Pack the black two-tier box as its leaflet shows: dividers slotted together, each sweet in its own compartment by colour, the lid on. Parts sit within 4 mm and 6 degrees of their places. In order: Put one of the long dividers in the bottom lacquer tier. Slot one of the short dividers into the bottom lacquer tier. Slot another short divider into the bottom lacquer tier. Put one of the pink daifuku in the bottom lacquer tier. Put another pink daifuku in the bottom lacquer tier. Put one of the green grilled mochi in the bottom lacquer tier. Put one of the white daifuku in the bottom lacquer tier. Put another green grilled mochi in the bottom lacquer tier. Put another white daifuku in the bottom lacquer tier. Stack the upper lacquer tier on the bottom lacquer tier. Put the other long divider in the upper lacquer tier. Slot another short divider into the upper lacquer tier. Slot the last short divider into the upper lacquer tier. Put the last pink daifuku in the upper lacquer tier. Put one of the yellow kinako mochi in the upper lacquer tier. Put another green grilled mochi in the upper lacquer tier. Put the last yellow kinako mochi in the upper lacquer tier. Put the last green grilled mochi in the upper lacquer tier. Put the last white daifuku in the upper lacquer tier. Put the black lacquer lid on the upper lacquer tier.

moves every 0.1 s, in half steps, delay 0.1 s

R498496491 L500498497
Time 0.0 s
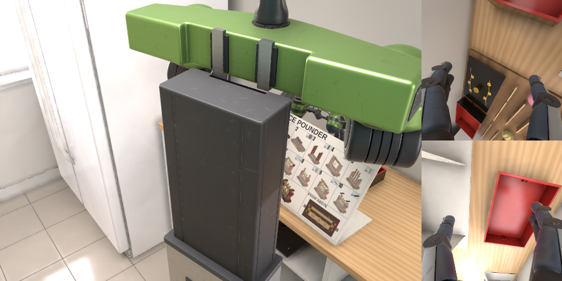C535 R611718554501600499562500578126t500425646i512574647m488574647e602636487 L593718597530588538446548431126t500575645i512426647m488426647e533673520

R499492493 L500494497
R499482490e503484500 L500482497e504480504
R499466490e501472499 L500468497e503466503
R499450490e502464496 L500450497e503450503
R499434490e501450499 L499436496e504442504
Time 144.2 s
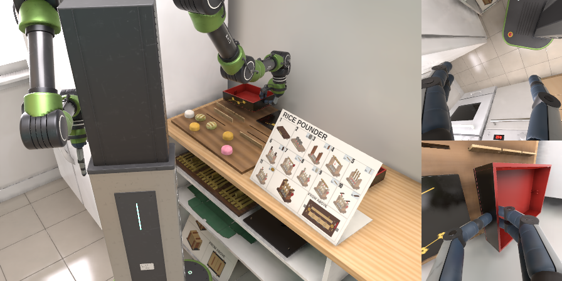C535 R562725664465583544449444565001t500492643i512510647m488511647e523648582 L380719546497597524513525404126t500575645i512426647m488426647e390640466

hold
R497496497503500503500
R499496499t500517492i500478488m500478488
R499496499503500503500
hold
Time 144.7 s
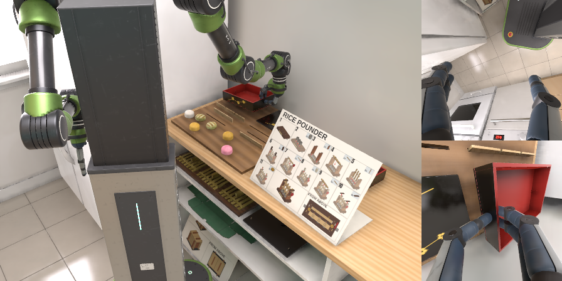C535 R561725664465582545450443565001t500492643i512510647m488510647e523648582 L380719546497597524513525404126t500575645i512426647m488426647e390640466

R496494496
R486490488504508502500
R470486479503516503500
R449480468501526501500
R430472458501536501500
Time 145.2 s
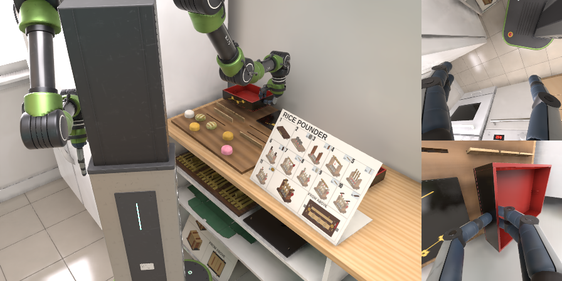C535 R560724663466582546452442566001t500492643i512510647m488510647e521650579 L380719546497597524512525404126t500575645i512426647m488426647e390640466

R412466448501548501500
R401460441500558503500
R398460439500564503500
R402460440501568501500t500516493
R413466443501570501500
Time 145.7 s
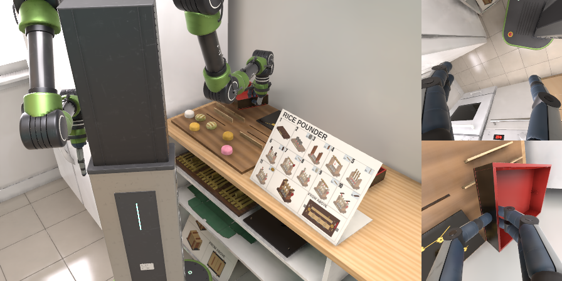C535 R542718652486583554480444580001t500492643i512510647m488510647e503662559 L380719546497597524513525404126t500575645i512426647m488426647e390640466

R423472448503570500500
R436480450503572500500
R444486453503572497500
R454492453503572497500
R461498454504570496500
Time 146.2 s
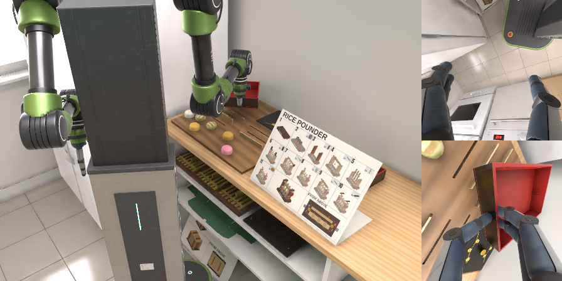C535 R530714643511583555515444581001t500492643i512510647m488510647e495664547 L380719546497597524513525404126t500575645i512426647m488426647e390640466

R471502453507570496500
R480506454509572495500
R488508451509572495500
R497510452512572495500
R508512452512570495500
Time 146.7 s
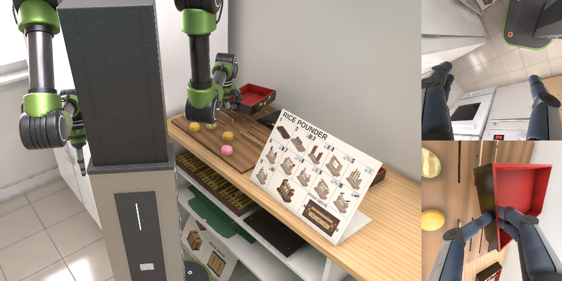C535 R525715633541580543553440561001t500492643i512510647m488510647e491665536 L380719546497597525513525404126t500575645i512426647m488426647e390640466

R518514454513570494500t500515494i500478487m500478487
R530514456513570494500
R543514458512570495500
R560512459512572495500
R576510458510572496500
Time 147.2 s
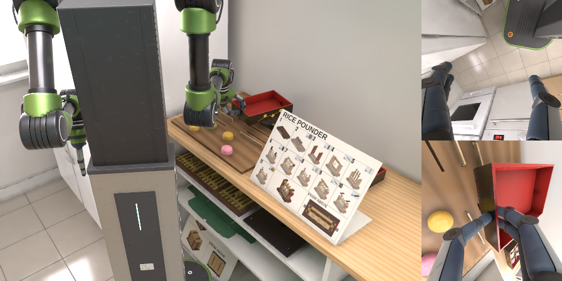C535 R531718624560576524572435525001t500491643i512510647m488510647e490665532 L380719546497597525513525404126t500575645i512426647m488426647e390640466

R596504456507572496500
R613500454506570497500
R626496451503568497500
R636492447500564497500
R639490444499560499500
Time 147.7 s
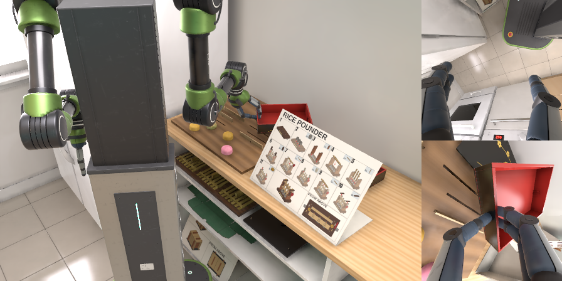C535 R549719616565576499575435490001t500491644i512510647m488510647e491665536 L380719546497597525513525404126t500575645i512426647m488426647e390640466

R640488440496556498500
R639490436494554500500
R638494432494552500500
R636498430496550501500
R635500429496548501500
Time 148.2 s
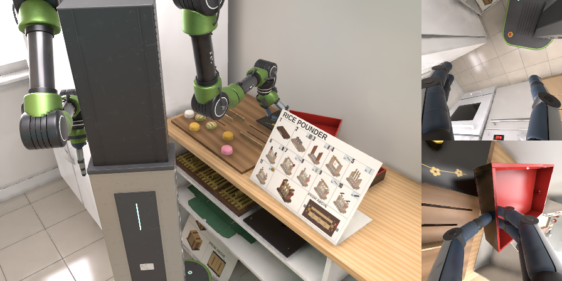C535 R579718603557576470565436460001t500491644i512510647m488510647e502664549 L380719546497597525513525404126t500575645i512426647m488426647e390640466

R634504427496546501500
R632508426497544500500
R625512427497542500500
R614514429497538500500
R592512441499532499500
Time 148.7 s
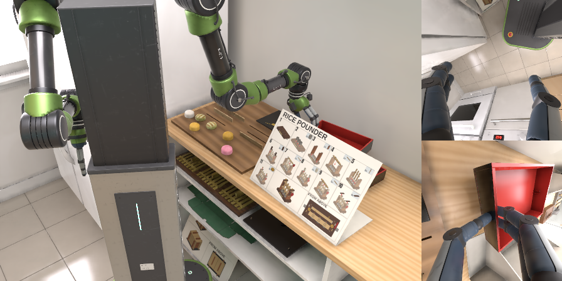C535 R605720588543577453551436442001t500491644i512510647m488510647e520659557 L380719546497597525513525404126t500575645i512426647m488426647e390640466

R569510454499524499500
R541506471t500514495i500477487m500477487
hold
hold
hold
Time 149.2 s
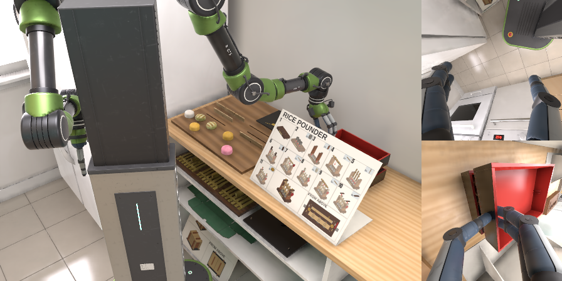C535 R616723581536577448544437436001t500491644i512509647m488509647e528655558 L380719546497597525513525404126t500575645i512426647m488426647e391640467

R499496499497500497500
hold
R499496499496502498500
hold
R497494500496500498500
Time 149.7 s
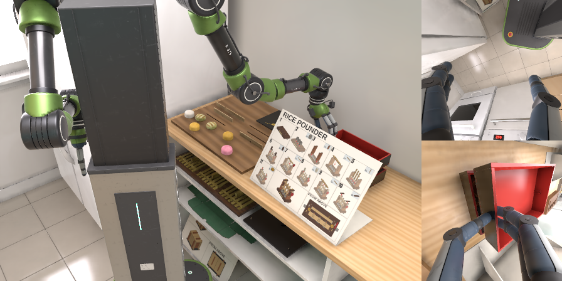C535 R616723581536577447543436436001t500491644i512509647m488509647e529655558 L380719546497597525512525404126t500575645i512426647m488426647e390640467

hold
hold
R497496500
R497496500500500503500
R499494501501500507500
R499492501502500511500
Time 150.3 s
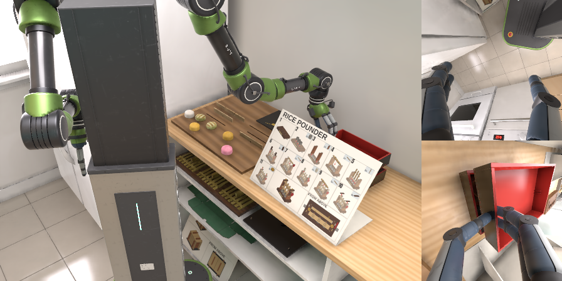C535 R616723581536577447544437436001t500491644i512509647m488509647e529655558 L380719546497597525513525404126t500575645i512426647m488426647e391640467

R499492501502500514500
R497498500
R499502499501500507500
R499508499501502504500
R499508496
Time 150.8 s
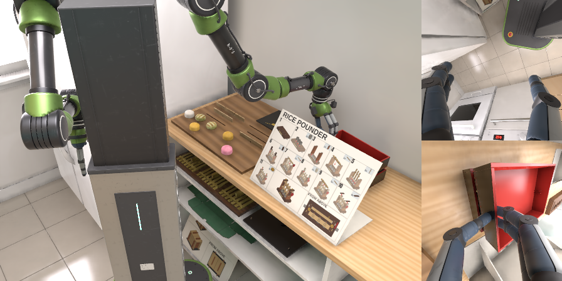C535 R616723581530581449549441435001t500491644i512509647m488509647e532653559 L380719546497597525513525404126t500575645i512426647m488426647e391640467

R502504493
R503502492499500499500
R502504493497500497500
R499508496493498495500
R497510500492498494500t500516493i500478486m500478486
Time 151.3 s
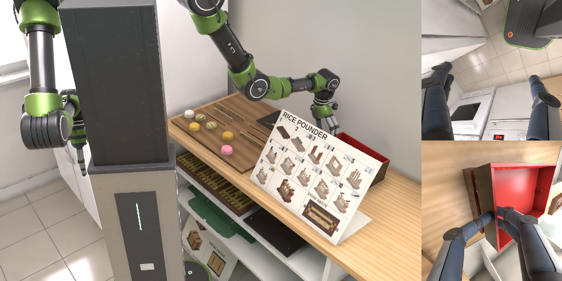C535 R617725580528582450549443434001t500491644i512509646m488509646e534653559 L380719546497597525513525404126t500575645i512426647m488426647e391640467

R497512500492500494500
R500508503493500495500
R504504504
R506500503497500494500
R503500503500500492500
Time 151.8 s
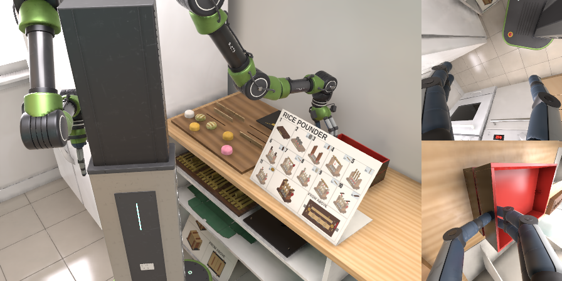C535 R617727581530579447548440437001t500491644i512509646m488509646e534652560 L380719546497597525513525404126t500575645i512426647m488426647e390640466

R499502499502500490500
R497502497505500490500
R494502497503498492500
hold
hold
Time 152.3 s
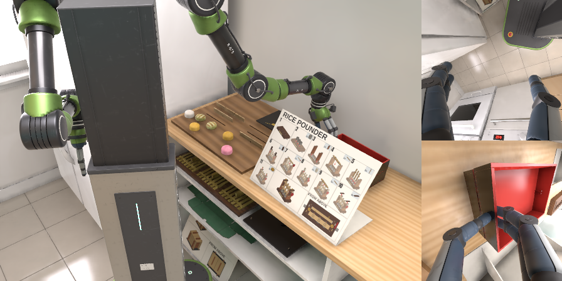C535 R617728581533580449545439435001t500491644i512509646m488509646e532654559 L380719546497597525512525404126t500575645i512426647m488426647e390640466

hold
hold
R496498498500500500500t500511496i500484491m500484491
Rt500503499i500495498m500495498
Rt500499500i500501500m500501500
R497498500499500499500t500497500i500502500m500502500
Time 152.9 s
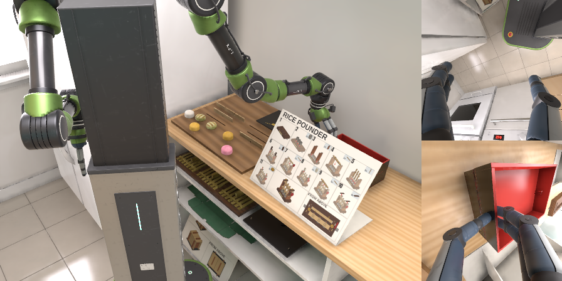C535 R617728581534580450545440434001t500491644i512509647m488509646e531654558 L380719546497597525512525404126t500575645i512426647m488426647e390640466

Rt500496500i500503499m500503499
Rt500495500i500505499m500505499
R499500499t500492501i500507499m500507499
Rt500495501i500506500m500506500
Rt500497501i500503500m500503500
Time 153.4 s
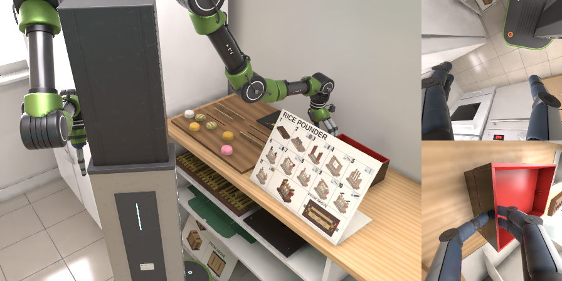C535 R617728581534579450545439435013t500485644i512515646m488515646e531654558 L380719546497597525513525404126t500575645i512426647m488426647e390640466

Rt500499501m500501501
R497494500
R496482498
R497468500
R499454499
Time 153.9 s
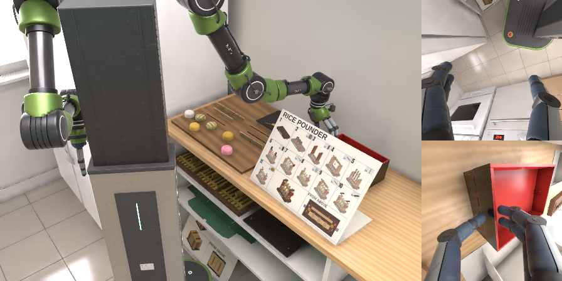C535 R617726581534579450545439435020t500481645i512518646m488518647e530654558 L380719546497597525513525404126t500575645i512426647m488426647e390640466

R499450499
R499460499
hold
hold
hold
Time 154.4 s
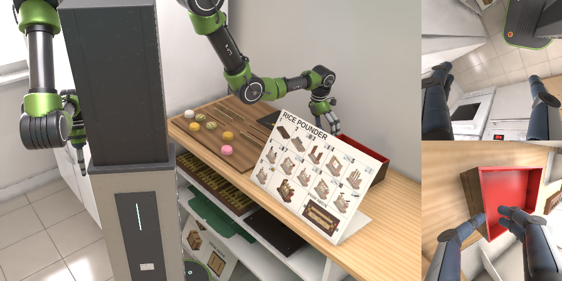C535 R617720581534579450545439435020t500481645i512518646m488518647e529655558 L380719546497597525513525404126t500575645i512426647m488426647e390640466

hold
R497496500t500501500m500499500
R497488500t500502499m500498499
R497478500t500506498i500496499m500495498
R494466503500494500500t500502499i500499500m500498499
R488460508497484500500t500505498i500496499m500496499
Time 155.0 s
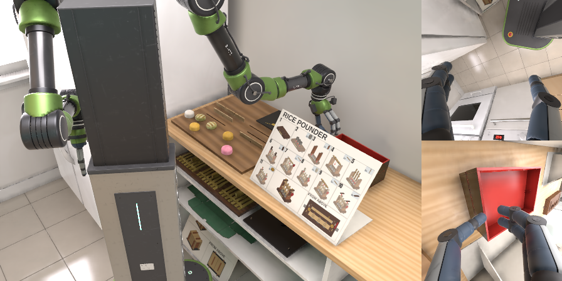C535 R617718581534579450545439435017t500483645i512518646m488516646e529655558 L380719546497597525513525404126t500575645i512426647m488426647e390640466

R478462515493470501500t500508497i500494498m500493498
R469470523490456504500t500509497i500493498m500493498
R459478529488442505500t500497502i500502501m500502501
R450484537486430505500t500492503i500504502m500506502
R440492547484418506500
